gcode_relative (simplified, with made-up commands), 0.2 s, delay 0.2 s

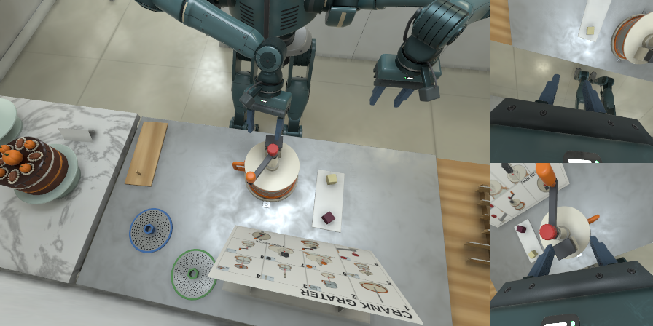R 486 46 1026, 41 -1 -91, -22 -97 -9, 68. L 405 330 1110, 0 1 -100, 2 -100 -1, 44. Base. Camera 839 103 1648, -37 -14 -92, -19 98 -7

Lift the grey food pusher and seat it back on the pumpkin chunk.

T1 G91 G1 X0.9 Y7.1 Z-2.6 A-1.5 B-0.9 C3.9 S68.3
